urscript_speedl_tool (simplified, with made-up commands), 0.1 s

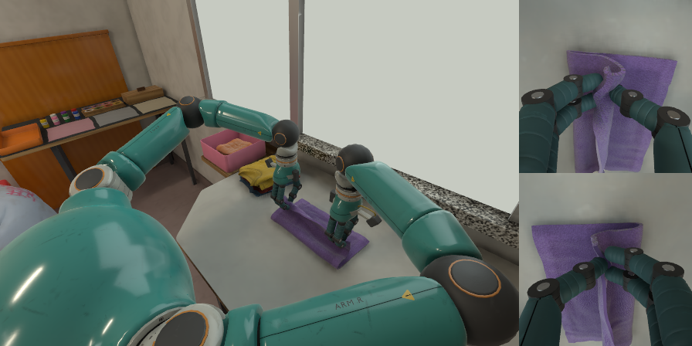R 171 533 463, -1 100 0, -78 -1 -63, 0, tips 0 -6 144, 12 7 145, -12 6 145. L 46 535 620, 1 100 0, 77 0 64, 6, tips 0 11 143, 12 -10 145, -12 -13 146. Base. Camera 598, -4 56 83, 100 8 0

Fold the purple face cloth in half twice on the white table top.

right: speedl(in_tool([0.003, -0.028, 0.010, 0.00, 0.00, 0.00]), a=5)
right: rq_move(255)
right: set_thumb([0.000, 0.000, 0.000])
right: set_index([0.000, 0.000, 0.000])
right: set_middle([0.000, 0.000, 0.000])
left: speedl(in_tool([0.003, 0.025, 0.006, 0.00, 0.00, 0.00]), a=5)
left: rq_move(255)
left: set_thumb([0.000, 0.000, 0.000])
left: set_index([0.000, 0.000, 0.000])
left: set_middle([0.000, 0.000, 0.000])
set_base([0.000, 0.000, 0.00])
